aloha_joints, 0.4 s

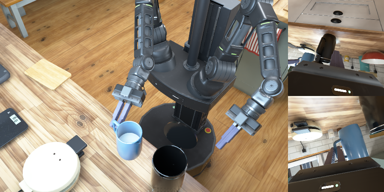R joints -59 23 -24 117 47 -27 -42, 606 94 1128, 90 31 -32, -31 95 5, 11. L joints 44 -29 -4 132 43 45 -91, 397 407 1088, 75 -13 -64, 18 98 0, 0. Torso joints 536. Camera 918 515 1900, -48 -43 -77, -68 74 0
[0.773, -0.501, -0.077, 2.303, 0.744, 0.777, -1.586, 0.00, -1.026, 0.397, -0.413, 2.045, 0.815, -0.463, -0.725, 0.10, 0.536]

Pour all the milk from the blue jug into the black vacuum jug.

[0.773, -0.501, -0.077, 2.304, 0.744, 0.776, -1.586, 0.00, -0.553, 0.367, -0.045, 1.925, 0.066, -0.212, -0.310, 0.00, 0.537]
